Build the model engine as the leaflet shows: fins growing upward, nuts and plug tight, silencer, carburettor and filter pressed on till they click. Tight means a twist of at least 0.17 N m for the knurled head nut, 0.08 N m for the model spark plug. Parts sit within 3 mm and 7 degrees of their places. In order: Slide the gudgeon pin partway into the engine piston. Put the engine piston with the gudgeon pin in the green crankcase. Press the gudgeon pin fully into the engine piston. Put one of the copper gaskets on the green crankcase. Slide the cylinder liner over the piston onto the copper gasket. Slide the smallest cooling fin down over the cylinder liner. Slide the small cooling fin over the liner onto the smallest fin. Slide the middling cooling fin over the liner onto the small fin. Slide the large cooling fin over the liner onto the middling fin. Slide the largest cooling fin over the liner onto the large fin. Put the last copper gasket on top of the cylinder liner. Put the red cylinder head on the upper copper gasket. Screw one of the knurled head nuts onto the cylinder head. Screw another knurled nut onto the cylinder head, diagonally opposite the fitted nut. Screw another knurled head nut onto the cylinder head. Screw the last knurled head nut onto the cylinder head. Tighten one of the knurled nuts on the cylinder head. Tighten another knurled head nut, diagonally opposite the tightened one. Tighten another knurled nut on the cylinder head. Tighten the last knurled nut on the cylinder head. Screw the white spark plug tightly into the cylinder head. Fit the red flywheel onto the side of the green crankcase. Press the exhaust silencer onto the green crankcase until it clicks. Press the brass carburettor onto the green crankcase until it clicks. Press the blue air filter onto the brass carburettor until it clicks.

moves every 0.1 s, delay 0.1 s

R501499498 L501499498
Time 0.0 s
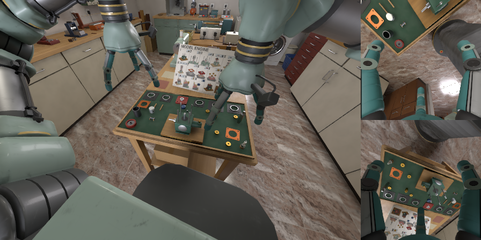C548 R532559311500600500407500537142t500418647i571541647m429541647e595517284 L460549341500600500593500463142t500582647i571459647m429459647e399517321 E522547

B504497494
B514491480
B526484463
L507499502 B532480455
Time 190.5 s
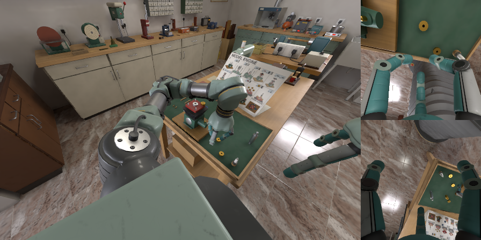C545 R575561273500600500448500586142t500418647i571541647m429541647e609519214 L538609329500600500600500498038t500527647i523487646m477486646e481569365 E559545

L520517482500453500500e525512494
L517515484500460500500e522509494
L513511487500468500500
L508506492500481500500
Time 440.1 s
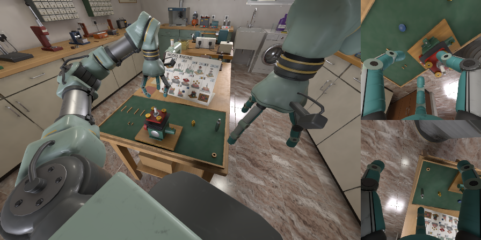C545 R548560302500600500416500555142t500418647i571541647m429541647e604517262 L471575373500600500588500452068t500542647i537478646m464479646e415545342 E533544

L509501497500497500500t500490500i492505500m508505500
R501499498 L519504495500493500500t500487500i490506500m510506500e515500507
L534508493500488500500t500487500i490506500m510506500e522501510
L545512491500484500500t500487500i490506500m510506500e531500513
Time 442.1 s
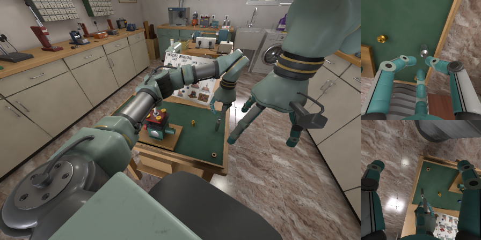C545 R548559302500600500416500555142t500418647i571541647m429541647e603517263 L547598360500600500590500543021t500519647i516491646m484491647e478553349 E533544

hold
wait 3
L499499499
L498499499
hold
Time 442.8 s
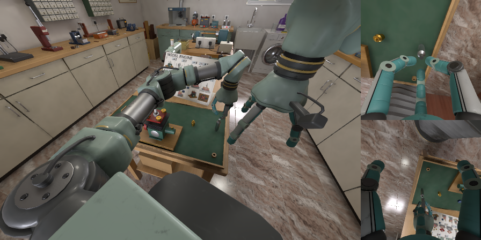C545 R548559302500600500416500555142t500418647i571541647m429541647e603517262 L548599360500600500590500544021t500519647i516491646m484491647e480553348 E533544

hold
hold
L501506499501499500500
L502513499
L503518499
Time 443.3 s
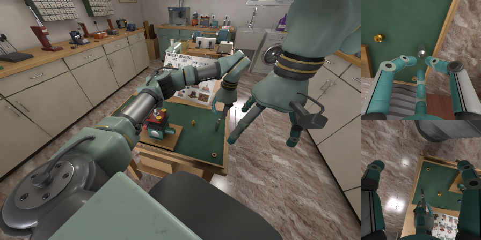C545 R548559302500600500416500555142t500418647i571541647m429541647e603517262 L548599360500600500590500544021t500519647i516491646m484491647e480553348 E533544

L502518500
L501517500
L500515499
L500510499500500500500
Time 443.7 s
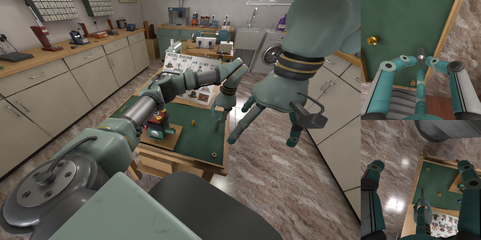C545 R548559302500600500416500555142t500418647i571541647m429541647e603517262 L549606361500600500589500545021t500519647i516491646m484491647e480558348 E533544

hold
hold
Lt500495500i497502500m504502500
Li496502500
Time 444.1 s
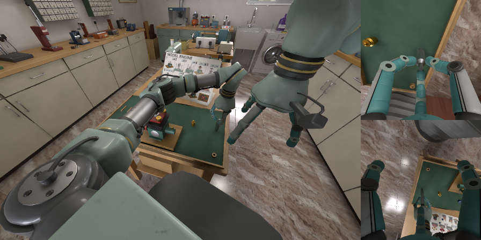C545 R548559302500600500416500555142t500418647i571541647m429541647e603517262 L549609361500600500589500545021t500519647i516491646m484491647e480559348 E533544

Lt500494500i496502500m504502500
Lt500495500i496502500m505503500
Lt500495500i496502500
Lt500495500i496502500m505503500
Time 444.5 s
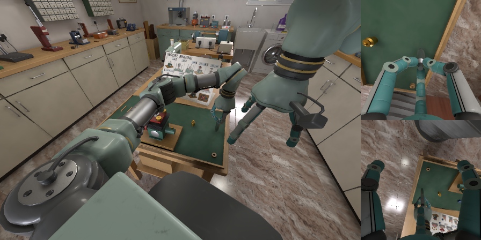C545 R548559302500600500416500555142t500418647i571541647m429541647e603517262 L549609361500600500589500545010t500512647i512493647m488493647e480559348 E533544

Lt500499500i498501500m501500500
Lt500496497i495503497m506504496
Lt500492495i489506493m511507493
Lt500488494i486508491m515509491
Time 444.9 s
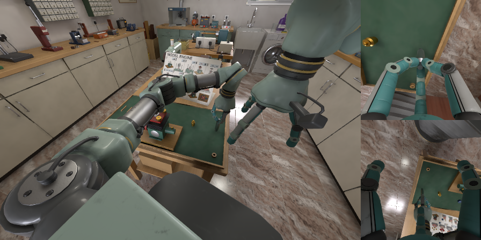C545 R548559302500600500416500555142t500418647i571541647m429541647e603517263 L549608361500600500589500545006t500510647i510494647m490494647e480559348 E533544

Lt500489494m514508491
hold
Lt500492496i489506494m512507493
Lt500493497i491505495m510506494
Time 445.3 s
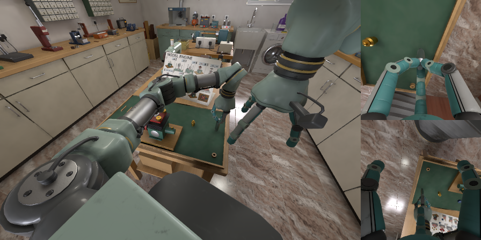C545 R548559302500600500416500555142t500418647i571541647m429541647e603517262 L549609360500600500589500545004t500509646i510494646m490495647e480559348 E533544

hold
hold
L499491498t500493496
L497484499500499500500
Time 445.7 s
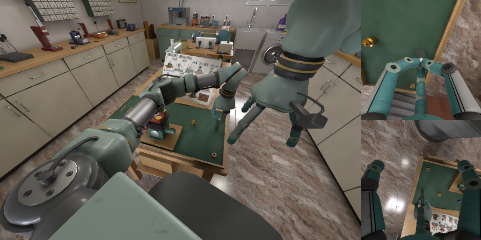C545 R548559302500600500416500555142t500418647i571541647m429541647e603517262 L549608360500600500589500545005t500509647i510494646m490495647e480559348 E533544

L490480500500497500500
L480480501500494500500
L465478503500489500500
L452473504500485500500
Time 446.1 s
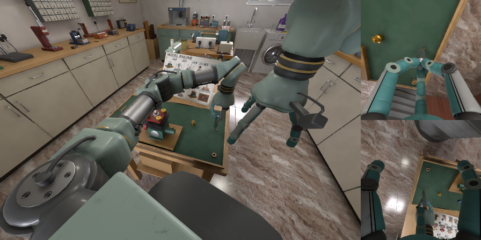C545 R548559302500600500416500555142t500418647i571541647m429541647e603517263 L545603361500600500588500548005t500509646i510494646m490495647e478556349 E533544

L443469505500482500500
L438467505500481500500
L437466506500481500500t500492496i489505494m511506494
L437466506500481501500t500491495i488506493m513507492
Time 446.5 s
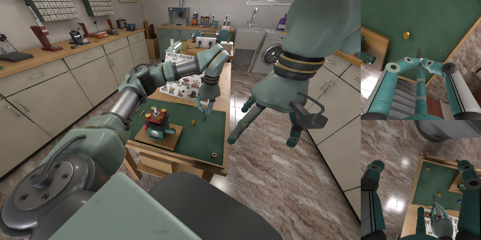C545 R548559302500600500416500555142t500418647i571541647m429541647e603517262 L524592363501600501574499567005t500509646i510494646m490495647e457550352 E533544

L438465506499481501500t500490495i487507492m514507492
L438466506499481501500e446474492
L438466506499481500500m514508491
L438467505500481500500t500492496i489506494m512507493
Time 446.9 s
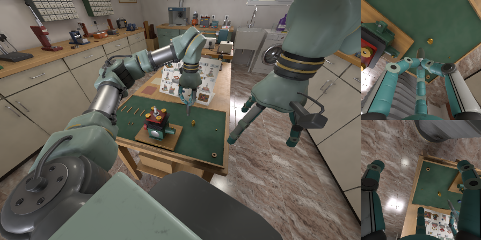C545 R548559302500600500416500555142t500418647i571541647m429541647e603517262 L503581366500600500557500582004t500509646i510494646m491495647e438543350 E533544

L440472505500481500500t500493497i490505495m511506494
L443480505500482501500i491505495m510505494
L450492504500484501500
L458503503500487501500
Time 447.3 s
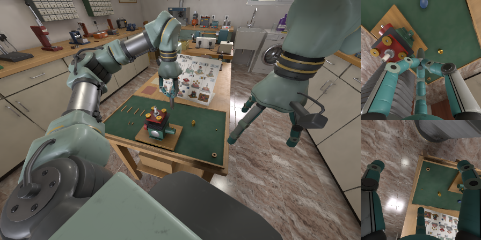C545 R548559302500600500416500555142t500418647i571541647m429541647e604517262 L486574368501600500541499591005t500509647i510494646m491495647e425539346 E533544

L471511502500491501500
L483513501
L493509500500498500500
hold
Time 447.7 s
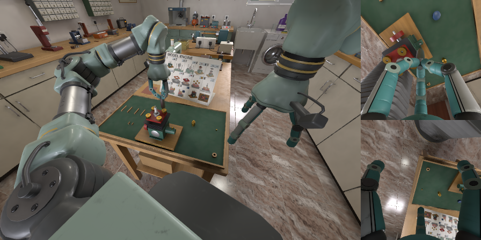C545 R548559302500600500416500555142t500418647i571541647m429541647e604517262 L476578369500600500531500595005t500509647i510494646m491494646e415542342 E533544

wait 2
L500498498
hold
L500503499
L500511499
L499519500
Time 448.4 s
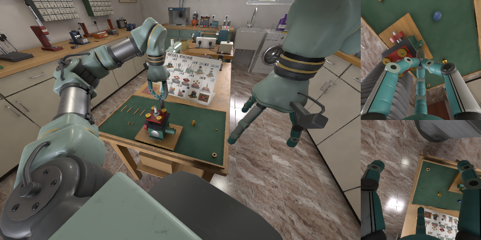C545 R548559302500600500416500555142t500418647i571541647m429541647e604517262 L476579369500600500531500595005t500509647i510494646m491494646e415543342 E533544

L499522500
L499520500
L499516499
L500512498
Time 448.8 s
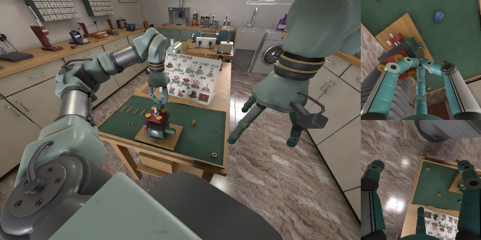C545 R548559302500600500416500555142t500418647i571541647m429541647e604517262 L475585370500600500531500595005t500509647i510494646m491494646e414546342 E533544

L500509498
L501506498i490504494
hold
hold
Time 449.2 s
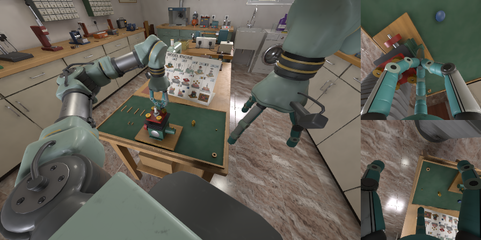C545 R548559302500600500416500555142t500418647i571541647m429541647e604517262 L475590370500600500531500595005t500509647i510494646m490494646e413549342 E533544

hold
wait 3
L501498499500500501500
hold
hold
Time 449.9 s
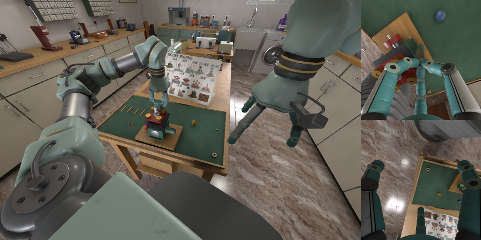C545 R548559302500600500416500555142t500418647i571541647m429541647e604517262 L475590370500600500531500595005t500509647i510494646m490494646e414548342 E533544

L500498498500500500500
hold
hold
hold
L500500499
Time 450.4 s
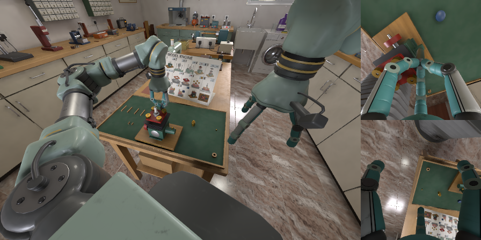C545 R548559302500600500416500555142t500418647i571541647m429541647e604517262 L475590369500600500531500595005t500509647i510494646m490494646e413548342 E533544

L500502499
L500503499
L500504498
L500504498
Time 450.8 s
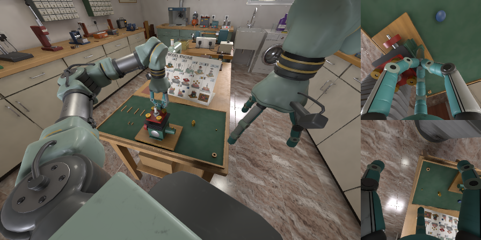C545 R548559302500600500416500555142t500418647i571541647m429541647e604517262 L475591370500600500531500595005t500509647i510494646m490494646e413549342 E533544

L500503498
L500502499
Lt500492495i488506493m512506493
Lt500491495i487507493m513507493
Lt500490494i486507492m514507492
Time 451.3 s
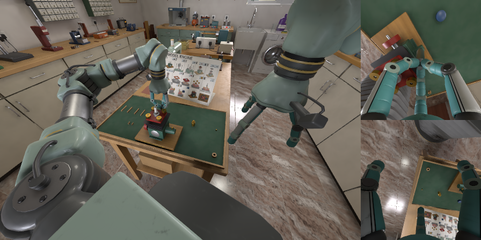C545 R548559302500600500416500555142t500418647i571541647m429541647e604517263 L475592370500600500531500595005t500509646i510494646m491494646e413549342 E533544

Lt500490495
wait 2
L500499498
L500498498
L501497498
L501496498
hold
Lt500494497i490505495m510505495
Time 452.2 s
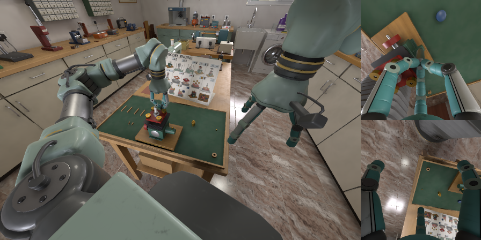C545 R548559302500600500416500555142t500418647i571541647m429541647e604517262 L475592369499600500531500595005t500509646i510494646m491494646e413549342 E533544

Lt500493496i489505494m512506494
Lt500491495i488506493m513507492
Lt500490495i486507492m514507492
hold
L500497498
L500498498t500493496i489505494m511505494
Lt500498499i496502498m504502498
Lt500501500i501500500m499500500
Lt500502500i502499500m498499500
Lt500503500i503498500m497498500
Lt500504500i503498500m497498500
Lt500506500i504497500m496498500
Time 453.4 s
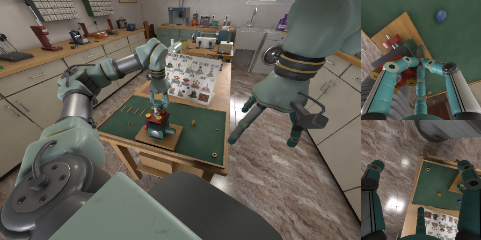C545 R548559302500600500416500555142t500418647i571541647m429541647e604517262 L475591369500600500531500595011t500512647i513493646m488493647e413549342 E533544

Li502499500m497498500
hold
hold
hold
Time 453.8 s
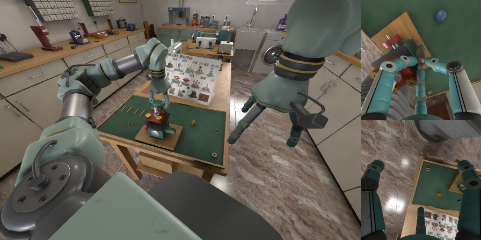C545 R548559302500600500416500555142t500418647i571541647m429541647e604517262 L475592370500600500531500595019t500518647i515491646m485491647e413549342 E533544

hold
L500491499
L502483499500501500500t500504500i503498500m496498500
L507477499499504500500t500508500i507496500m493496500
L515478499498508501500
L523482499496512502500
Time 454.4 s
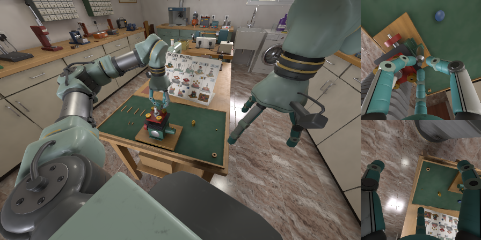C545 R548559302500600500416500555142t500418647i571541647m429541647e604517262 L476588370500600500532500595026t500522647i518490646m482489647e414547342 E533544

L529488500495515503500
L534500500494518504500
L538513500494521504500
L543526499494524505500
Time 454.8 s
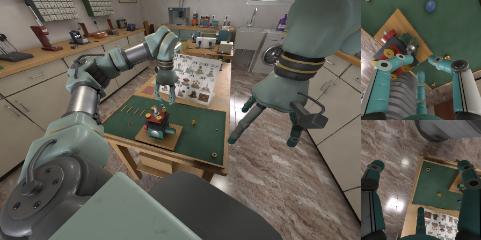C545 R548559302500600500416500555142t500418647i571541647m429541647e604517262 L484584370496600495546507588035t500526647i522487646m478487647e424542346 E533544

L547535500494526506500
L550540500494527507500
L551542500493527507500
L549540499494526507500
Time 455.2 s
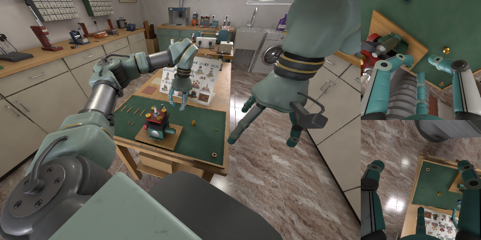C545 R548559302500600500416500555142t500418647i571541647m429541647e604517262 L499594370487599489569517570035t500526647i522487646m478487647e442544351 E533544

L545537498494524506500
L535529499496520505500
L525520499497515503500
L514511499
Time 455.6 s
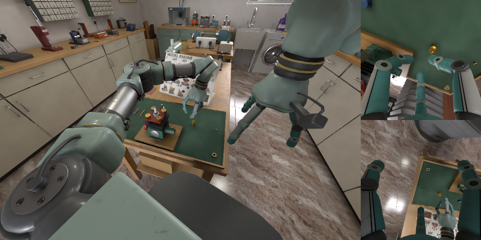C545 R548559302500600500416500555142t500418647i571541647m429541647e603517262 L514607370476596487584528547035t500526647i522487646m478487647e462548351 E533544

hold
hold
hold
hold
